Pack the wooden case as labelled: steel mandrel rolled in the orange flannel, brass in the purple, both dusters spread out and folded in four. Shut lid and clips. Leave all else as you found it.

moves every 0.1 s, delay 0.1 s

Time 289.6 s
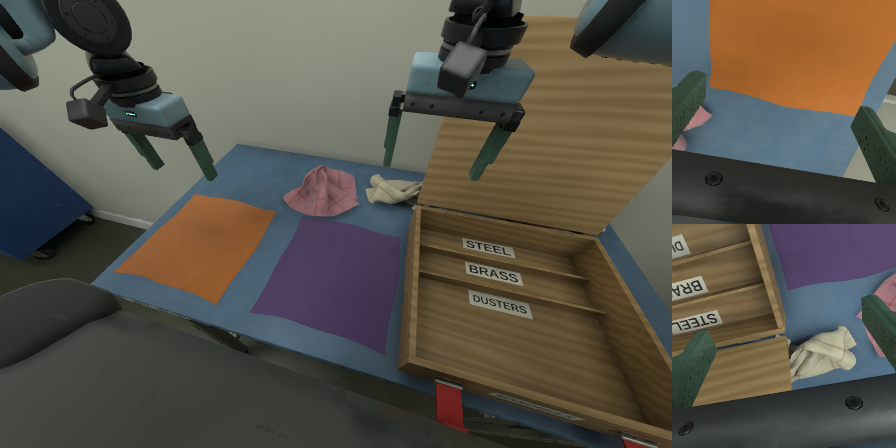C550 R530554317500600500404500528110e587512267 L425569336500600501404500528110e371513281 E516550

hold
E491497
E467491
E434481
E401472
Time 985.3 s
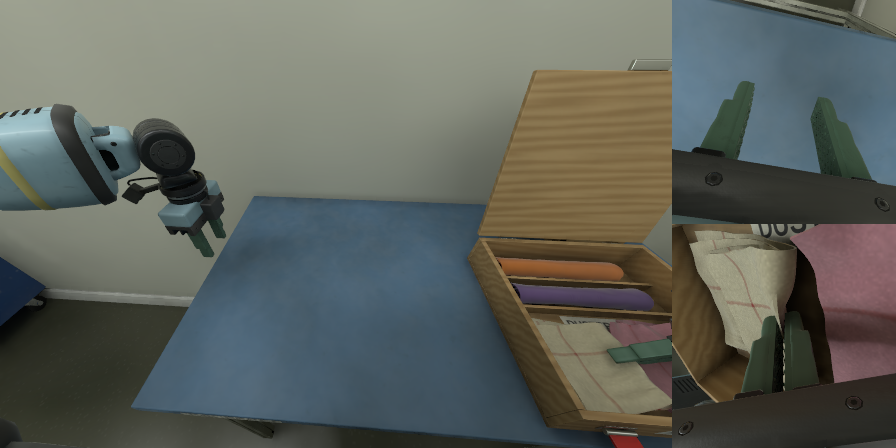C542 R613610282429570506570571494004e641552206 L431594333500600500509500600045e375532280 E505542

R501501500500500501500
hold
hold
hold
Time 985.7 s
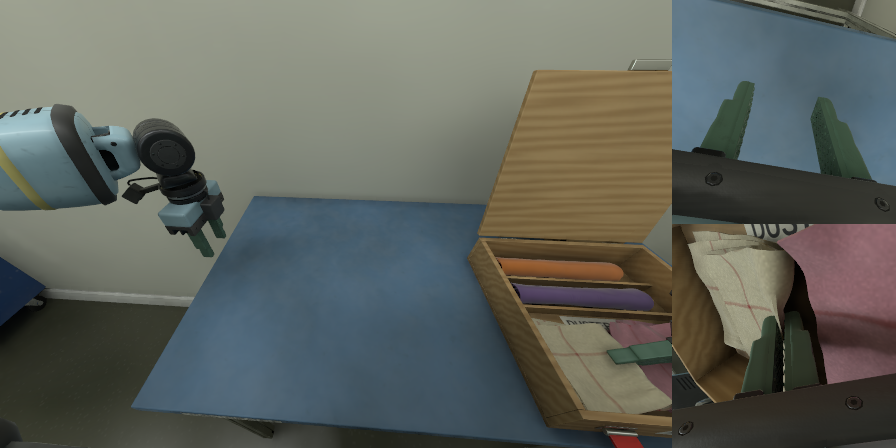C542 R613611282428569506569572494004e641552207 L431594333500600500509500600045e375532280 E505542

R499499500500500500508
R498497500500500500512
R498497500
R499497500
R501497500
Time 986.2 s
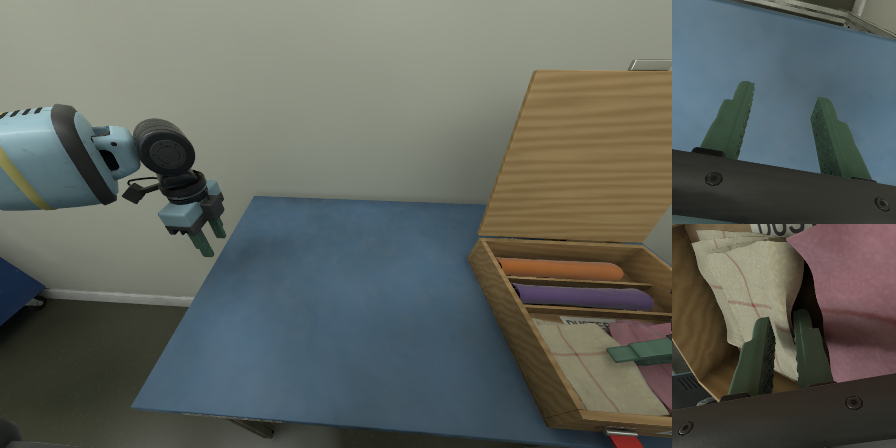C542 R612610282428569506569572494016e641552206 L431594333500600500509500600045e375532280 E505542

R502497500
R503496499
R505495499
R508493500500500499500
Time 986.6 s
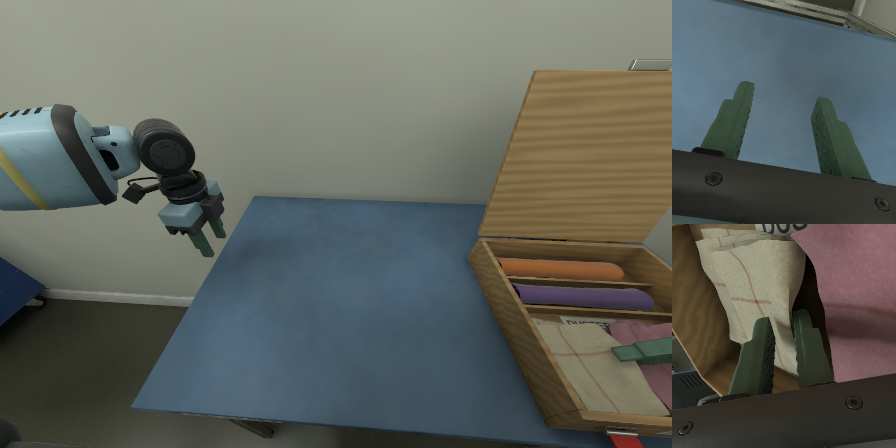C542 R613609282428569506569572494016e641552206 L431594333500600500509500600045e375532280 E505542

R511491500500500497500
R513489499500500496500
R512488498499500495503
R508487499499500490500
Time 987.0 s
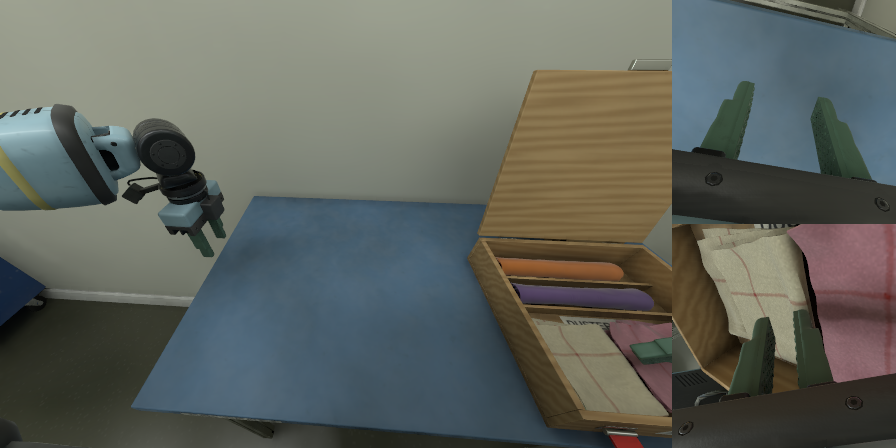C542 R618604282431572506572569494016e641552205 L431594333500600500509500600045e375532280 E505542

R504488501499500486500
R503487502498500484500
R502487502498500483505
R501487502498500482500
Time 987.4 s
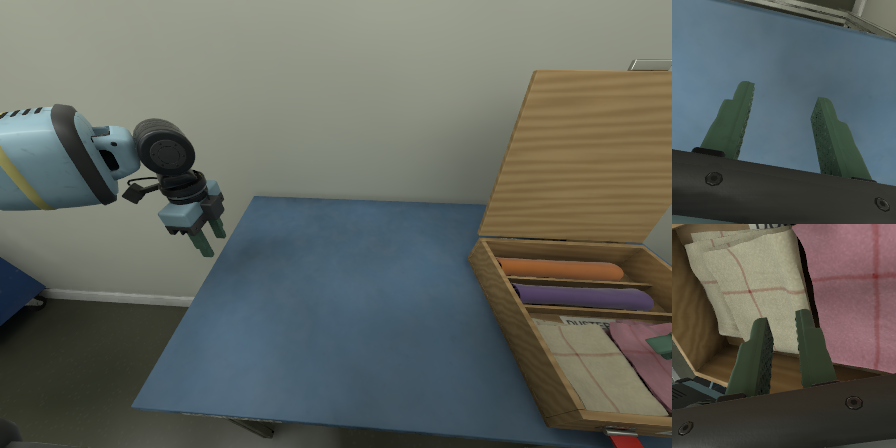C542 R621599282448585504585552492024e641551204 L431594333500600500509500600045e375532280 E505542

R499487502498499482507
R493486504498499483500
R485486506499500483506
R480488507499500484500
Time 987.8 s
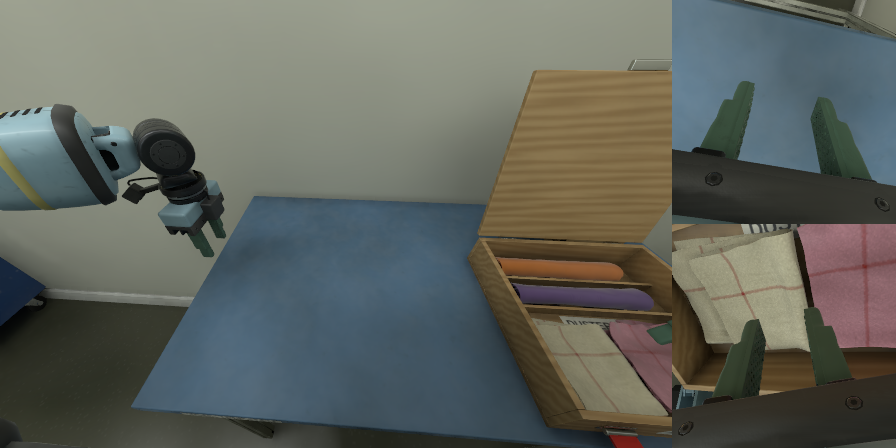C542 R619593283473596502596527492036e641550206 L431594333500600500509500600045e375532280 E505542

R477490507499500486503
R480492505499500489500
R485494504499500492500
R492497502
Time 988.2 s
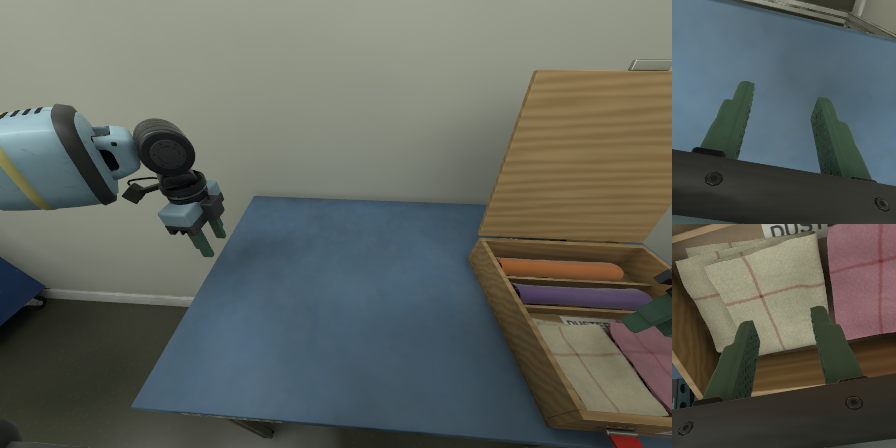C542 R610589285492600501599508491040e641547214 L431594333500600500509500600045e375532280 E505542

R497499500
hold
R500500500
R499500500
R494501496500500499500
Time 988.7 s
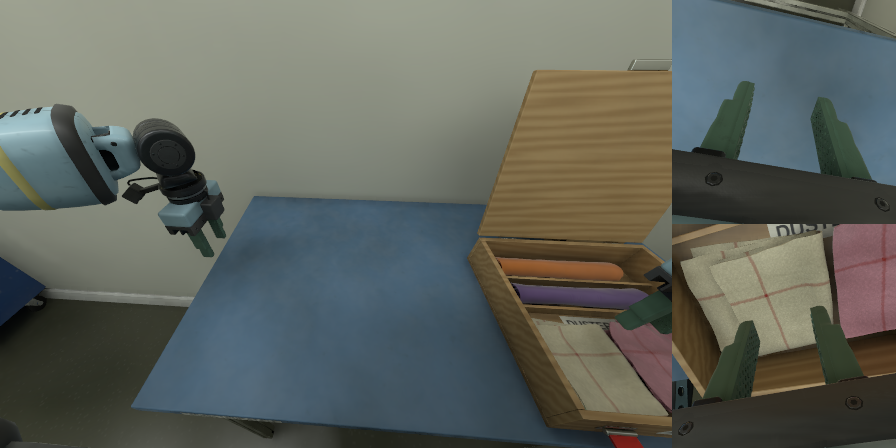C542 R609588286494600501599506491040e641546216 L431594333500600500509500600045e375532280 E505542

R488502492499500499497
R482503488499500498500
R478504485500500498497
R477507484500500498500
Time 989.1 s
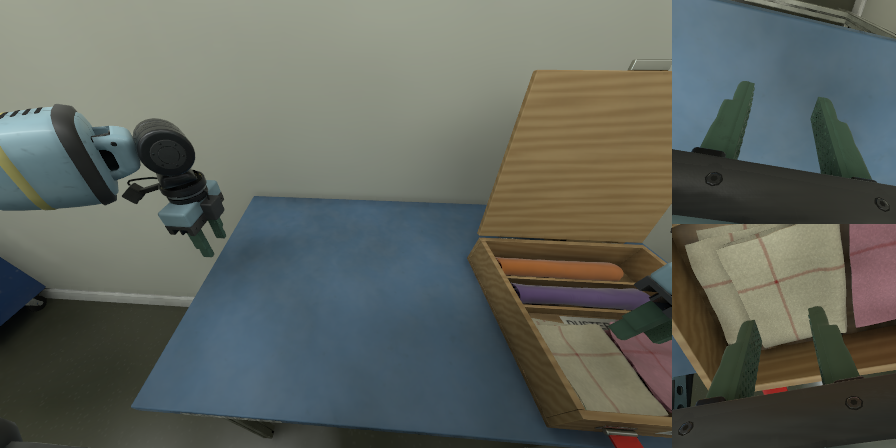C542 R603590282497600500600503491036e641547216 L431594333500600500509500600045e375532280 E505542

R477509483500500498500
R479512484499500497500
R482515486499500497500
R485518488500499497497
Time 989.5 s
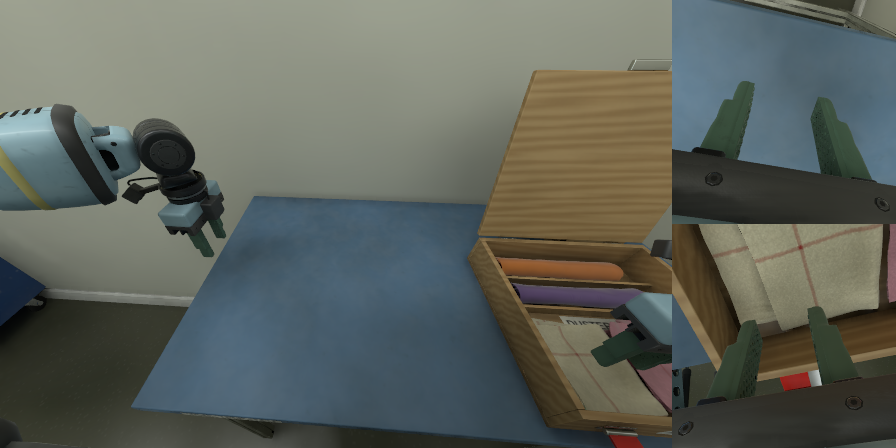C542 R593594275501600500600499491036e641547216 L431594333500600500509500600045e375532280 E505542

R489519489500500497497
R493519492500500497500
R496518497
R497517499
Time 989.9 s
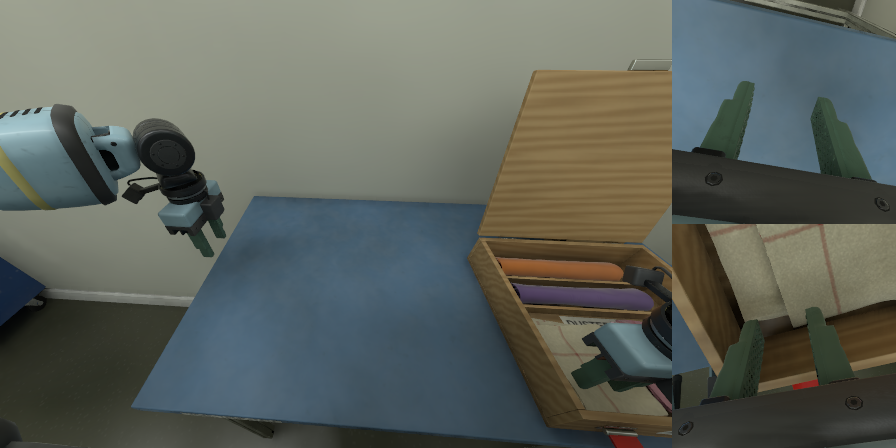C542 R589602271505600500599495491033e641548217 L431594333500600500509500600045e375532280 E505542

R498516499
R499513499
R499511499
R500508500
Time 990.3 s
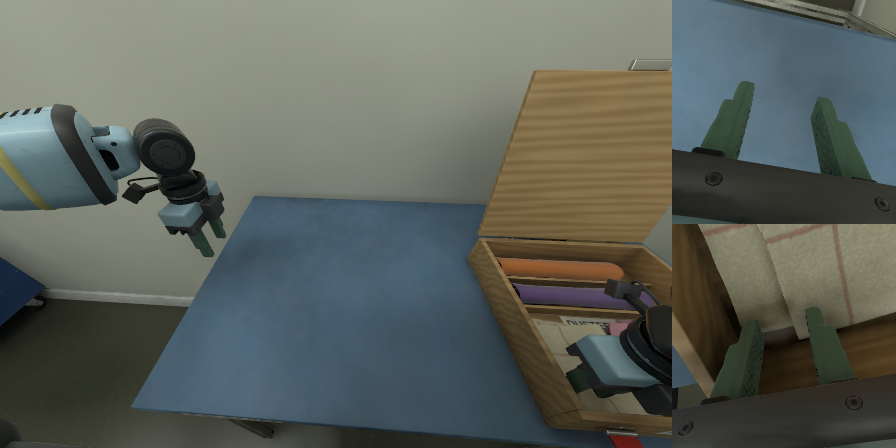C542 R588609271505600500599495491033e641550218 L431594333500600500509500600045e375532280 E505542

R500506500
hold
R500501500
hold
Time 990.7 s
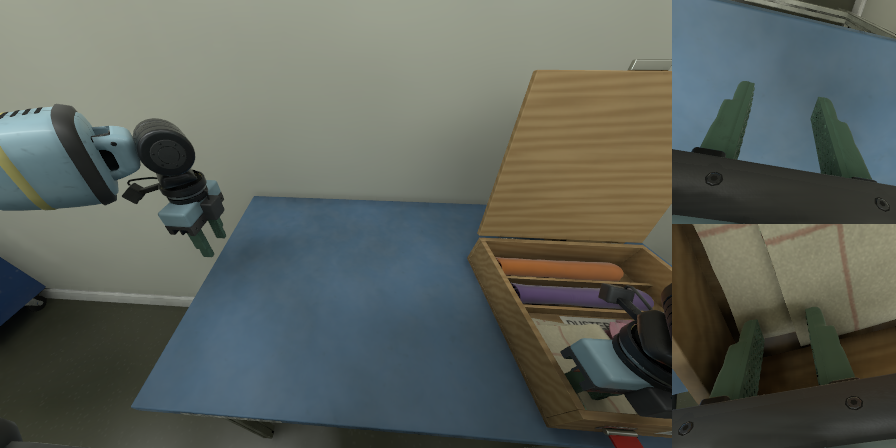C542 R588611271505600500600495491033e641550218 L431594333500600500509500600045e375532280 E505542

hold
R500503500
R500505500499500499500
R500506500
R500505500
R500504500
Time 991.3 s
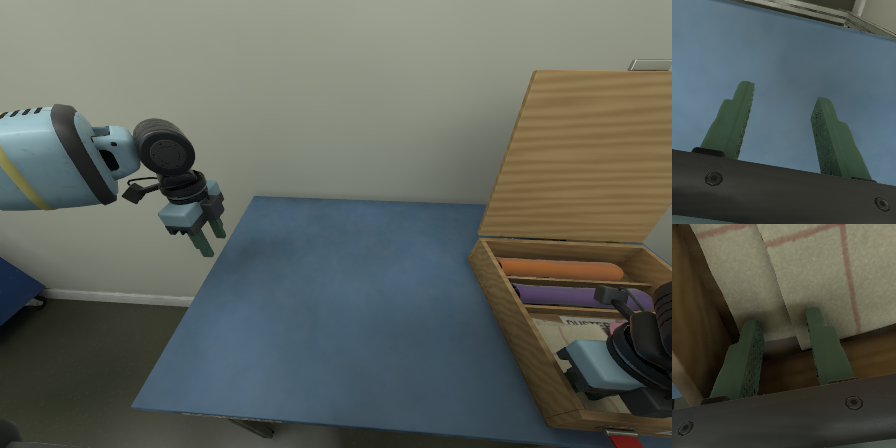C542 R588613271506600499599494491033e640550219 L431594333500600500509500600045e375532280 E505542

R500503500
R500502500
hold
hold
R499502500500500500496
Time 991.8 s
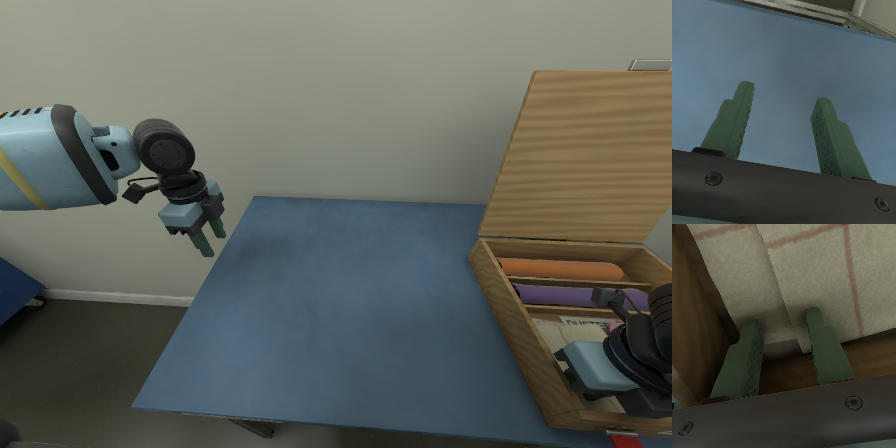C542 R588613271505600499599494491033e640550219 L431594333500600500509500600045e375532280 E505542

R498502500500500499490
R498502500
R499502500500500499503
R499502500
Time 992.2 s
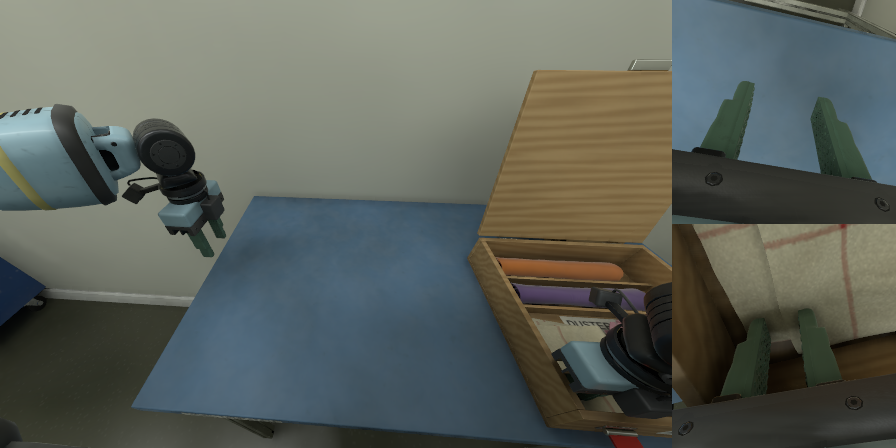C542 R588613271506600499599494491023e640550220 L431594333500600500509500600045e375533280 E505542

hold
hold
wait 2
R498502500500500499493
R497502500500500499490
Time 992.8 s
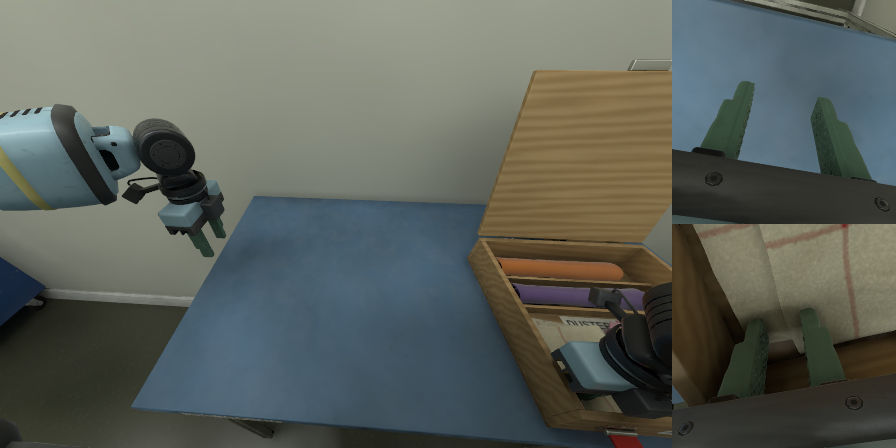C542 R587613271507600500599493491020e640550221 L431594333500600500509500600045e375533280 E505542

R497502500499500498500
R498502500499500498495
R497502500500500498500
R498502500500500498500
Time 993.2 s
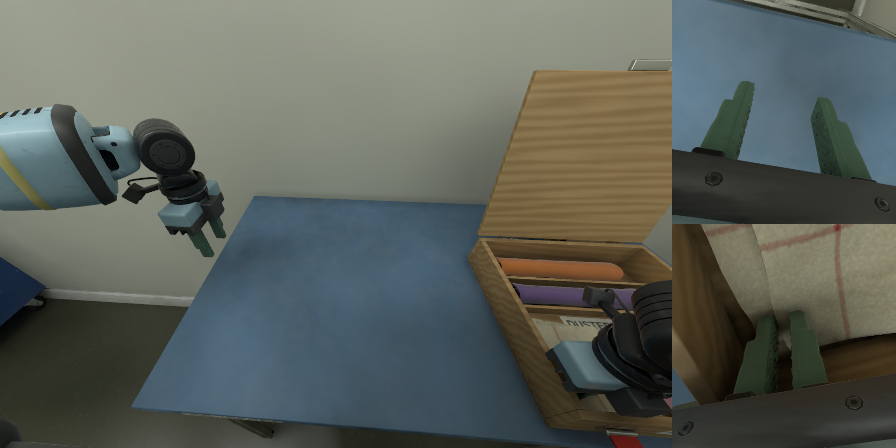C542 R586613271509600499599491491011e640550223 L431594333500600500509500600045e375532280 E505542

R498502500
hold
hold
R500502500500500500503
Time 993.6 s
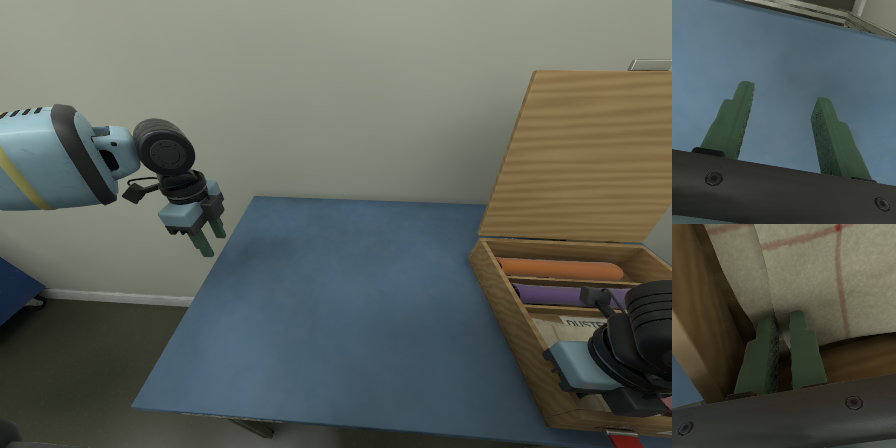C542 R586613271511599499599489491011e640550225 L431594333500600500509500600045e375532280 E505542

R500502500500500500503
R500501500
R500500500499500500497
R500497500
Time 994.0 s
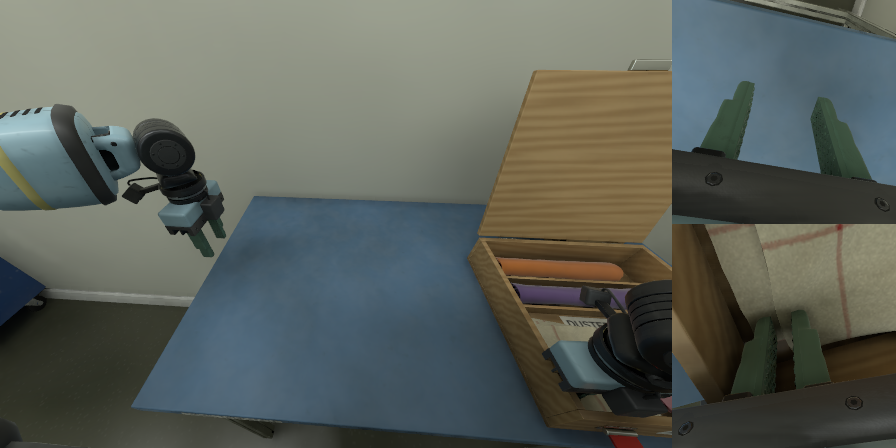C542 R586613271510599499599490491013e640550224 L431594333500600500509500600045e375532280 E505542

R500493500
R501487500501500502500
R502483501501500504510
R503479502500500505500
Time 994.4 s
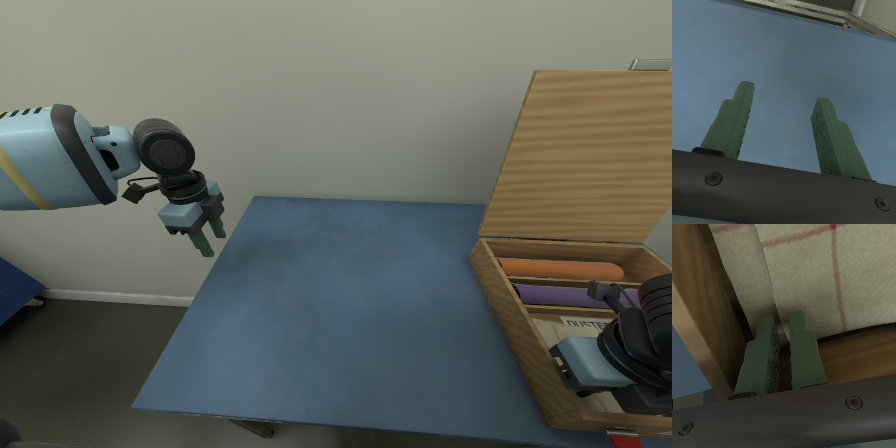C542 R586609271509600499599491491010e640550223 L431594333500600500509500600045e375532280 E505542

R505476505500500505522
R509473511500500504500
R511472517500500503514
R513473520500500503500
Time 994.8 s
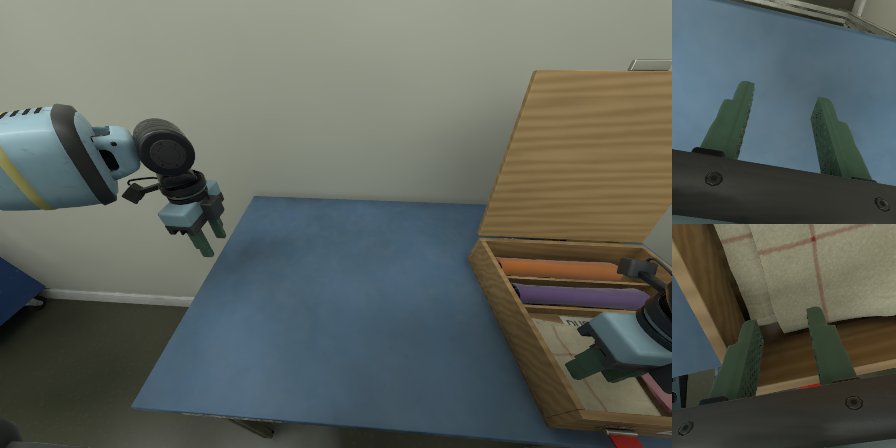C542 R589598274502600499600498491041e640548219 L431594333500600500509500600045e375532280 E505542

R515476522500500502510
R516481523500500501500
R517484524500500500508
R517488524
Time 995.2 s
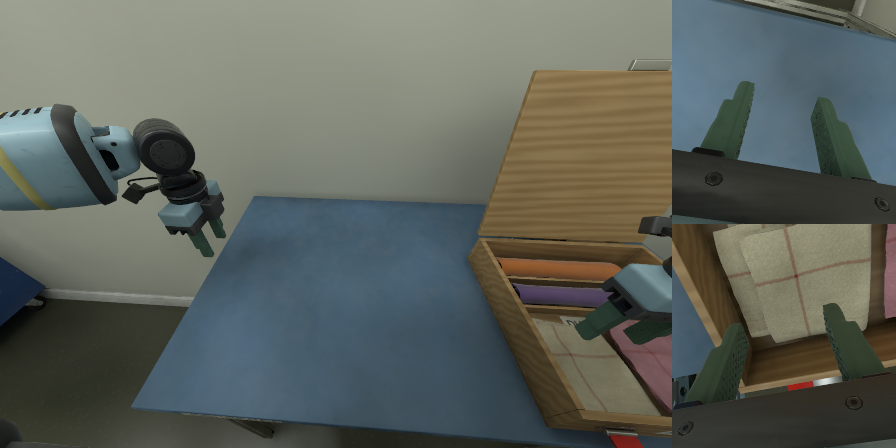C542 R596588285499600499600500491066e640546224 L431594333500600500509500600045e375532280 E505542

R516491523501500500504e498494511
R513494519
R509497513
R505500507
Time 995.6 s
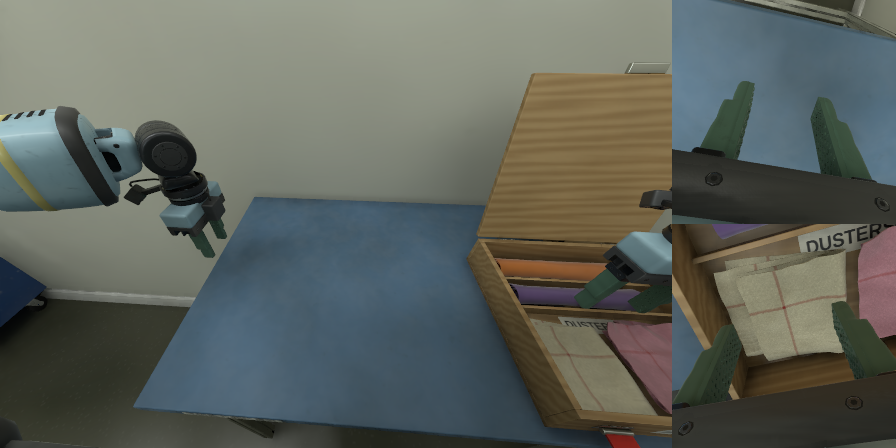C542 R602586294499600500600501491070e639545228 L431595333500600500509500600045e375533280 E505542

hold
hold
hold
R501496501501497499500
R503491503502494499500
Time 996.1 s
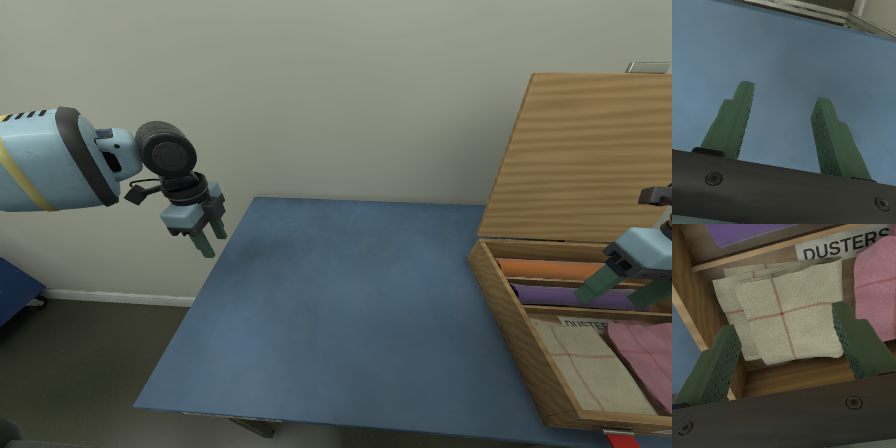C542 R603586294499600500600501491070e639545229 L431595333500600500509500600045e375533280 E505542

R505485505504490499500
R507481506505488498500
R508477508506486498500
R509476510507484498503
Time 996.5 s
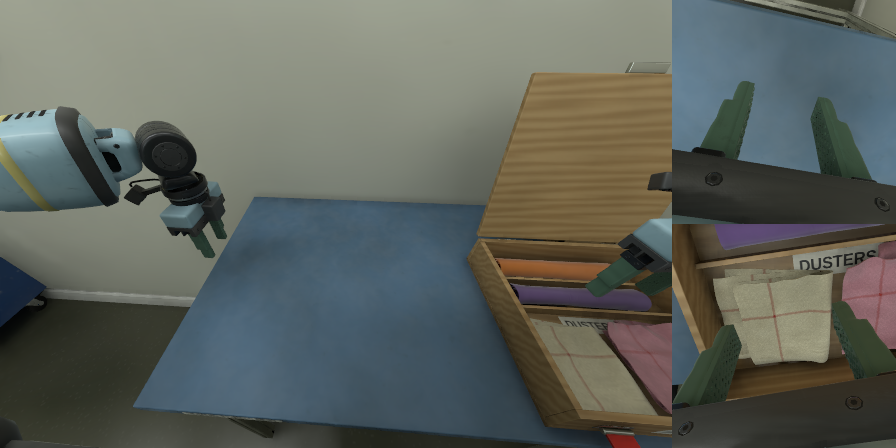C542 R605580296501600506600498505070e639544228 L431595333500600500509500600045e375533280 E505542

R509475512507483498500
R509474512507483498500
R508474513507483497500
R508474513507484496500
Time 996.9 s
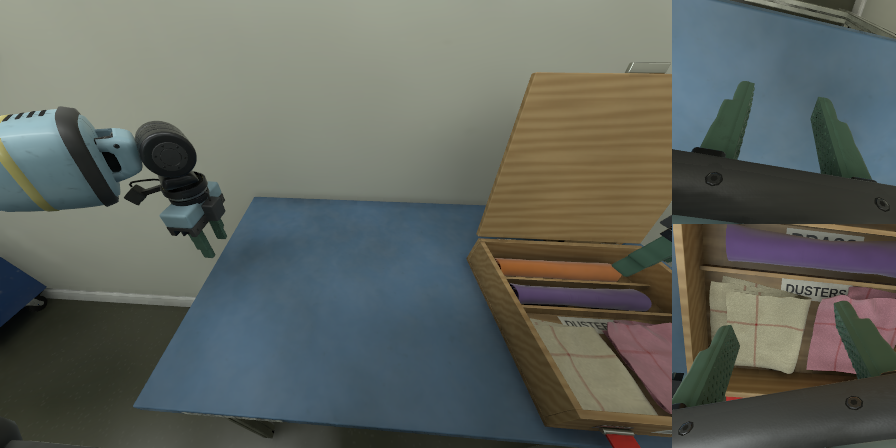C542 R609567302502598518595493532073e638542229 L431595333500600500509500600045e375533280 E505542

R509472514507484495500e497489504
R509471515507485493500e497489506
R509470516507485493500
R509471517507485493503
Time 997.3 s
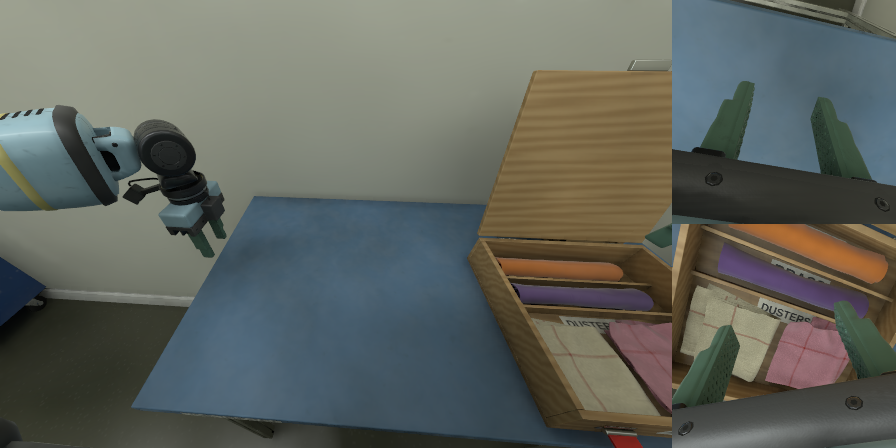C542 R613554308505596528583480552073e637537231 L431594333500600500509500600045e375532280 E505542

R509471518507485493500
R509470518507485493500
R508470519507484493500
R509471521508484493500
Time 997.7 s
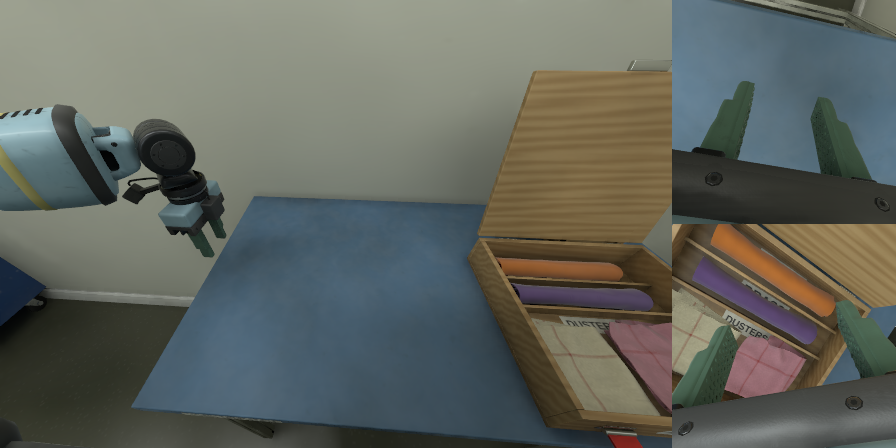C542 R616543314506592538569468565076e636534234 L431594333500600500509500600045e375533280 E505542

R508473522508485493500
R508476522507485493503
R507478524507485493500
R507480525507487492500e493490510
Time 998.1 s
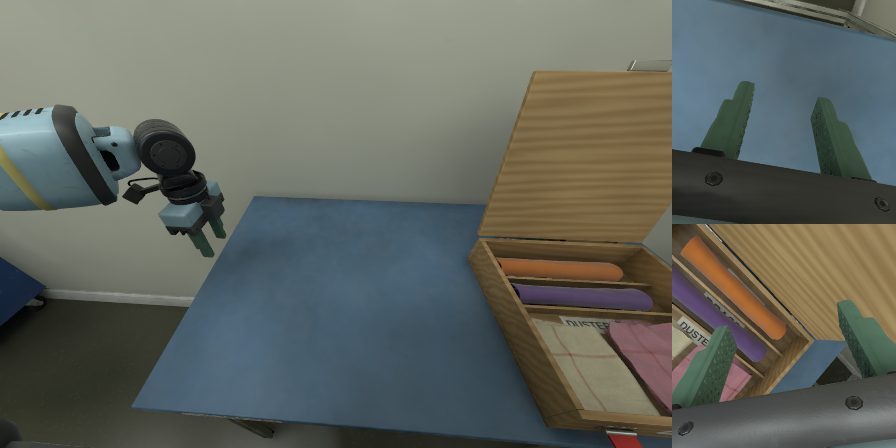C542 R620531324505587549549455575079e633531239 L431594333500600500509500600045e375533280 E505542

R507482527506488492500
R508483529506490492500
R508486533506491492500
R507487535506491492500
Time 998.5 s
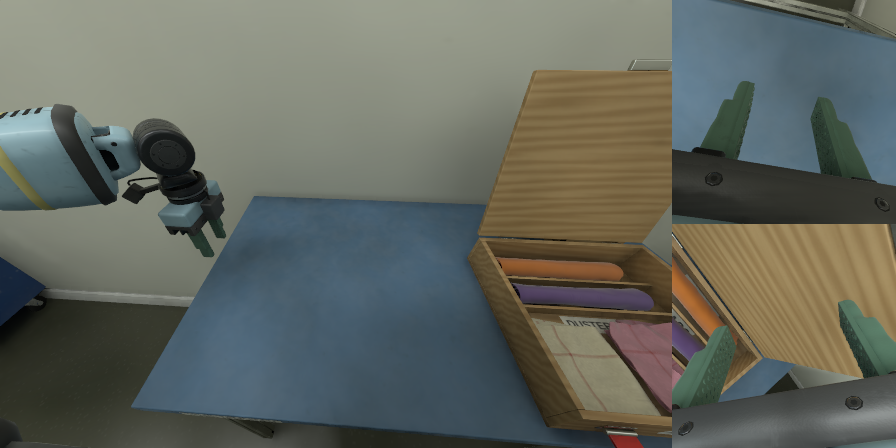C542 R623523336505581558529443577079e629526245 L431594333500600500509500600045e375532280 E505542

R506489534506491493500
R506491530505492493500
R505494524504494495500
R503495518503496496500
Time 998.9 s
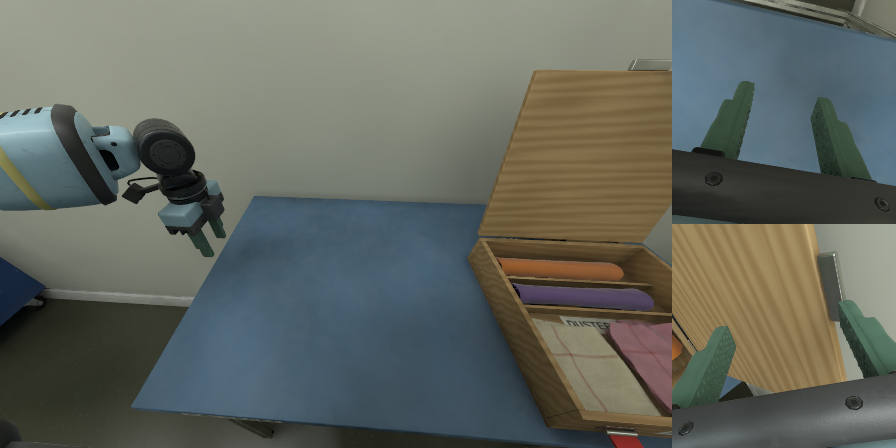C542 R626518350506576565512435575079e623523254 L431594333500600500509500600045e375532280 E505542

R502497509
hold
R500500500
hold
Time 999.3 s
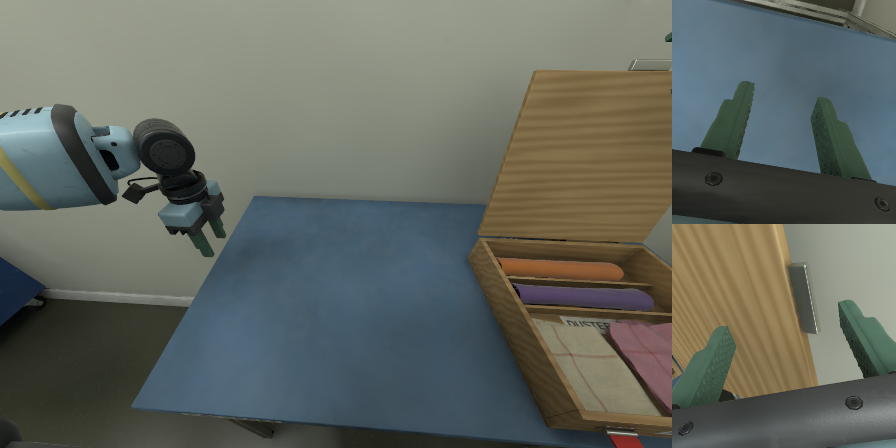C542 R627516355506574567507433574079e621522257 L431594333500600500509500600045e375532280 E505542

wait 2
R500501501
R500503503
R500506506
R500508508500500500497
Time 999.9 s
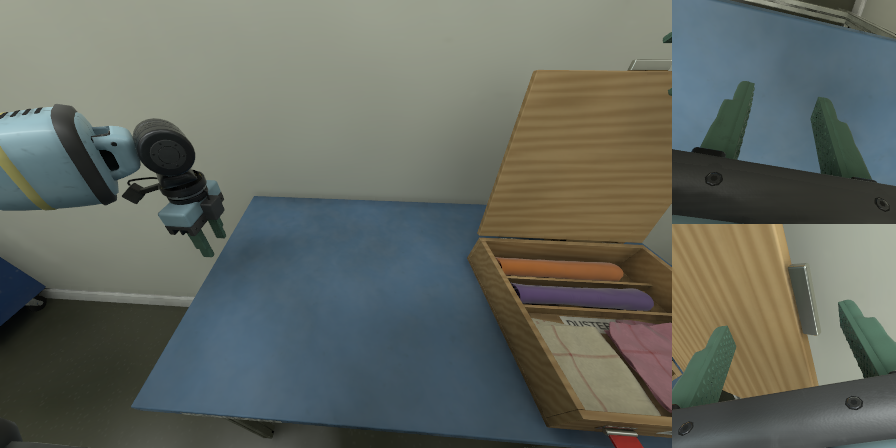C542 R627517355506574567507433574079e620522257 L431594333500600500509500600045e375532280 E505542

R500509509
R500510509
R499509509
R499508509
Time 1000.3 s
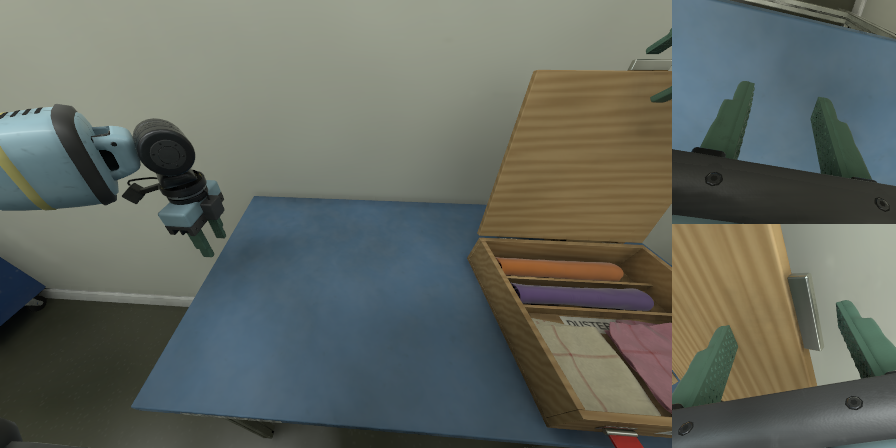C542 R627521359506574567507433574076e619523259 L431594333500600500509500600045e375532280 E505542

R500507507
R500505504500500500497
R500502502
hold
